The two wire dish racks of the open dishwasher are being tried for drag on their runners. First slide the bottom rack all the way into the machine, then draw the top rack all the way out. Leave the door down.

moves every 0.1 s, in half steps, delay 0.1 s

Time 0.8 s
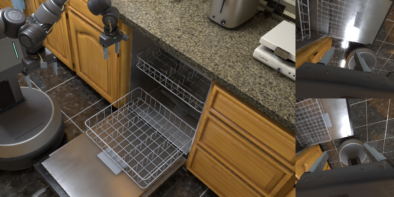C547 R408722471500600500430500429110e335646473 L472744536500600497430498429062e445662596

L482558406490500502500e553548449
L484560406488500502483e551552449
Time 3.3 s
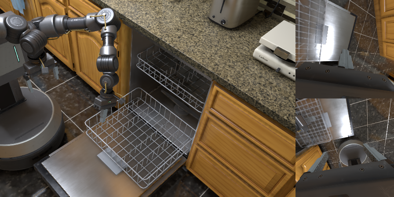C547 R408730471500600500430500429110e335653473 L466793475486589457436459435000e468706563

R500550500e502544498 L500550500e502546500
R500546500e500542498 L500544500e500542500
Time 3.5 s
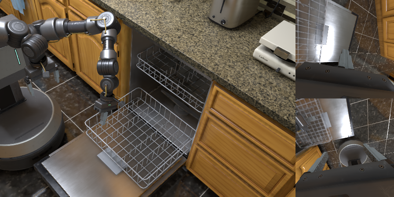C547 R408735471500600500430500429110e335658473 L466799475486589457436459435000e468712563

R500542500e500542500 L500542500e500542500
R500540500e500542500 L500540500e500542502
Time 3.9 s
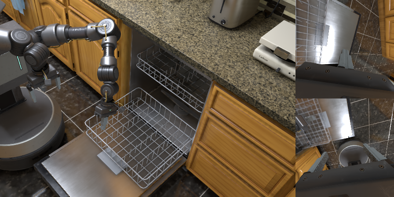C547 R408746471500600500430500429110e335669472 L466810475486589457436459435000e468723563

R498542500e498542500 L500542500e500542500
R500540500e500542500 L500540500e500540502
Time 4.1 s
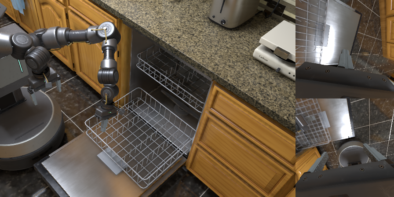C547 R408749471500600500430500429110e335671472 L466813476486589457436459435000e468725563

R500542500e500542500 L500542500e500542500
R500542500e500542500 L500540500e500540502
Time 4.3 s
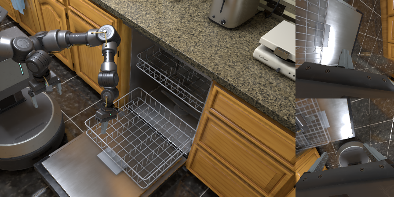C547 R408754471500600500430500429110e335678472 L466819476486589457436459435000e468732563

R500540498e500542500 L500540500e500540502
R500542500e500542500 L500542500e500542500
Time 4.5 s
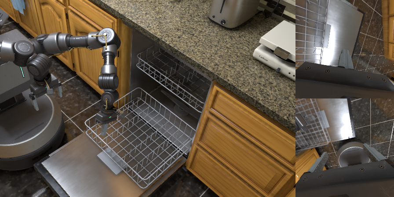C547 R408758471500600500430500429110e335680472 L466822476486589457436459435000e468734563

R500542500e500542500 L500542500e500542500
R500542500e500542500 L500540500e500542500
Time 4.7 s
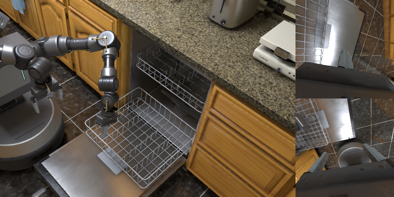C547 R408762471500600500430500429110e335685472 L466826476486589457436459435000e468738563

R500540500e500542500 L498538500e500540502
R498542500e500542500 L498542500e500542500
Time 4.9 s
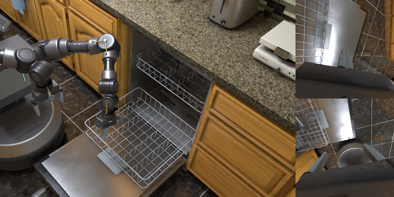C547 R408767471500600500430500429110e335689472 L466831476486589457436459435000e468743563

R500540500e498542500 L500542500e500542500
R500542500e500542500 L500542500e500542500
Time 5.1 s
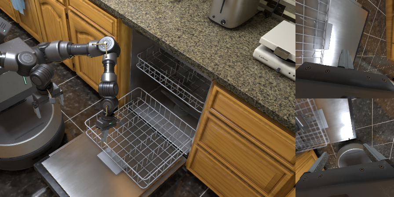C547 R408771471500600500430500429110e335694472 L466835476486589457436459435000e468747563

R500542500e500542500 L500542500e500542500
R500544500e500542500 L500544500e500544500
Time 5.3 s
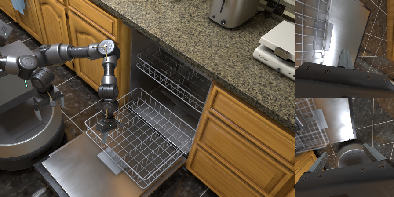C547 R408776471500600500430500429110e335698472 L466840476486589457436459435000e468752563

R500542500e500542500 L500544500e500542500
R500540500e500540500 L500540500e500540502
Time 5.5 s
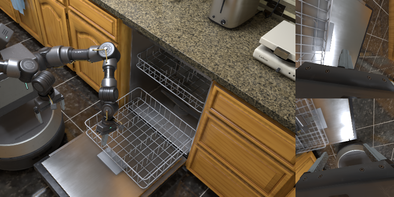C547 R408780471500600500430500429110e335703472 L466844476486589457436459435000e468757563

R498538500e500540500 L500538500e500540502
R500540500e500542500 L500538500e500540502
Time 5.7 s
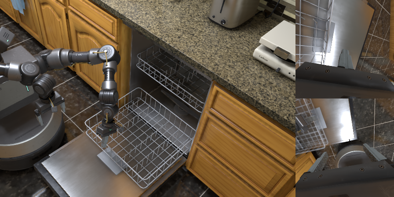C547 R408785471500600500430500429110e335707472 L466849476486589457436459435000e468761563

R500542500e500542500 L500542500e500542500
R500540500e500542500 L500540500e500540500
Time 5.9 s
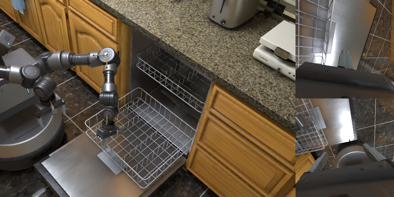C547 R408789471500600500430500429110e335711472 L466853476486589457436459435000e468765563

R500540500e500542500 L500542500e500542500
R500540500e498542500 L500538500e500540502
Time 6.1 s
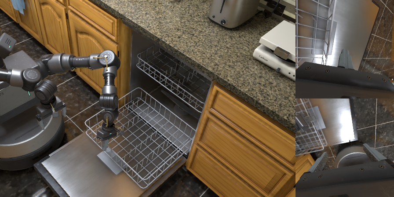C547 R408794471500600500430500429110e335718472 L466858476486589457436459435000e468772563

R500536500e498540502 L500536500e500538502
R498528500e496538504 L500528500e498532502
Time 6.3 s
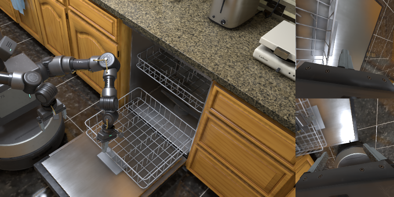C547 R408798471500600500430500429110e335720472 L466862476486589457436459435000e468774563

R500518500e498526504 L500518500e498524502
R500510500e500514502 L500510500e500514502
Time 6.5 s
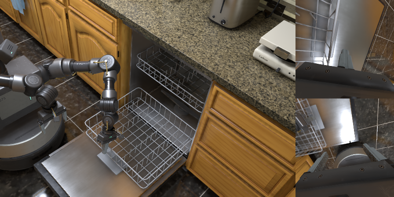C547 R408801471500600500430500429110e335724473 L466865476486589457436459435000e468777563

R500504500 Le500504500
hold
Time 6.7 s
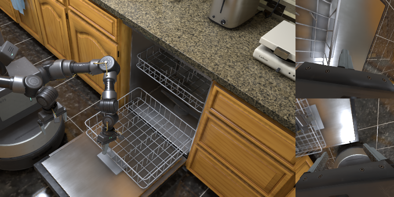C547 R408802471500600500430500429110e335726473 L466866476486589457436459435000e468779563

hold
hold
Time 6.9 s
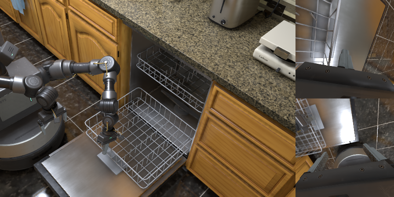C547 R408802471500600500430500429110e335726473 L466866476486589457436459435000e467779563

L514502516504500496500
L533502533510500492500
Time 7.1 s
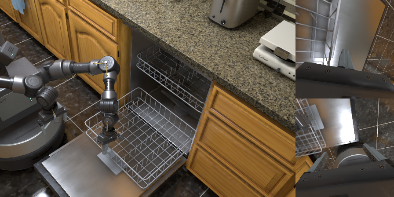C547 R408802471500600500430500429110e335726473 L466866476486590458436459435000e467779563

L549500547514500486500
L557500557518500484500
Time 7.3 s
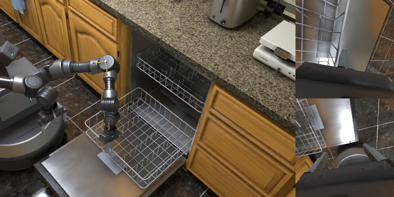C547 R408802471500600500430500429110e335726473 L471866480490592461434464433000e467778564

L574500572524500480500
L582498582526500477500
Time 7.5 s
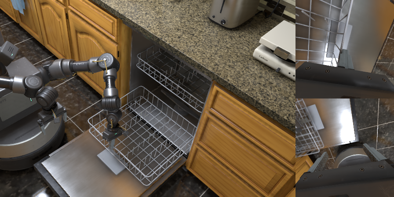C547 R408802471500600500430500429110e335726473 L477866486495595468432473431000e467775565

L588500586526500477500
L586502588526500477500
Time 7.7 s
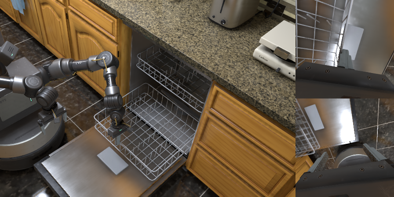C547 R408802471500600500430500429110e335726473 L486866495504597477431486429000e465772566

L586504588526500477500
L586504588526500477500
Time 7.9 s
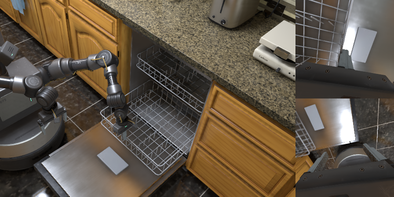C547 R408802471500600500430500429110e335726473 L495866505511598486430498429000e465770566

L586504588525500475500
L586504588527500475500
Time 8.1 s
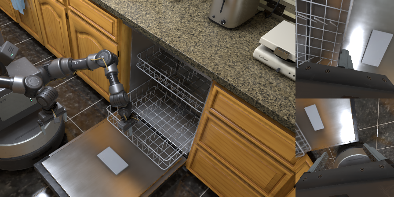C547 R408802471500600500430500429110e335726473 L504867514519598495430510429000e464769566

L588504590527500475500
L588504588526498477500
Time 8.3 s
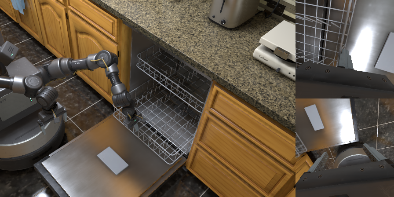C547 R408802471500600500430500429110e335726473 L514867523528596504431523431000e464769566

L586504586524498478500
L584502586526500477500
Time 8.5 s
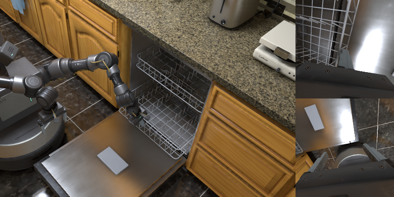C547 R408802471500600500430500429110e335726473 L523867533535593513434535433000e464770565

L582502582524500478500e512530502
L578502578522500480500e516538508
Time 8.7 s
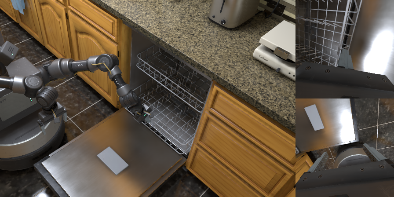C547 R408802471500600500430500429110e335726473 L532868542543588522437546437000e465772564

L561502563518498484500e512534506
L545500547514498488500e506522498
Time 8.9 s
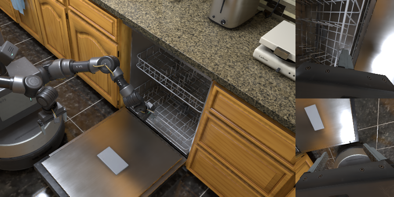C547 R408802471500600500430500429110e335726473 L540868550549583528441555441000e467776565

L533500533510500492500
L525500526506500494500
